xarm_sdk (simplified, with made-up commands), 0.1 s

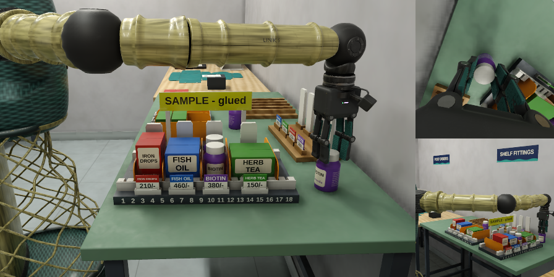R 740 -813 95, 0 0 -100, -100 6 0, 40. Base. Camera 222 -1395 384, 33 88 -33, 93 -36 -1
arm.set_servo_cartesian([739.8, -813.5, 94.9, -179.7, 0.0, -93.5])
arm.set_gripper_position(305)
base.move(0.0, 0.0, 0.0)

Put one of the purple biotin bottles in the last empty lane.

arm.set_servo_cartesian([739.7, -813.2, 105.7, -179.7, 0.0, -93.5])
arm.set_gripper_position(279)
base.move(0.0, 0.1, 0.0)
